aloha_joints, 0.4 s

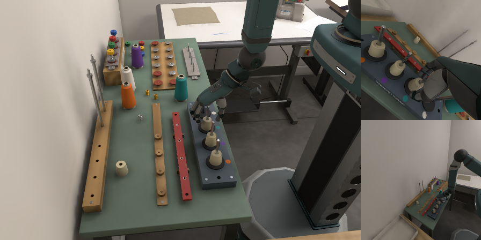R joints -1 46 134 -37 0, 479 21 903, 0 0 -100, 100 1 0, 46, tips 15 17 124, 22 77 125, 4 78 125. Torso joints 772. Base. Camera 669 683 1513, -11 -74 -67, -99 14 0
[-0.015, 0.798, 2.346, -0.649, 0.001, 0.48, 0.015, 0.017, 0.124, 0.022, 0.077, 0.125, 0.004, 0.078, 0.125, 0.772, 0.000, 0.000, 0.000]

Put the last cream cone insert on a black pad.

[-0.015, 0.735, 2.371, -0.612, 0.001, 0.52, 0.015, 0.014, 0.124, 0.022, 0.079, 0.125, 0.004, 0.079, 0.125, 0.772, 0.000, 0.000, 0.000]
